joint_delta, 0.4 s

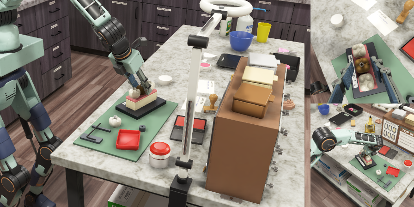R joints 13 47 0 75 36 61 73, 659 4 94, 16 50 -85, 96 -27 2, 50. Torso joints 395. Base. Camera 1164 -1109 701, -33 81 -48, 92 40 5

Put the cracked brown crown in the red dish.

R500500501502501497498460 B500500500
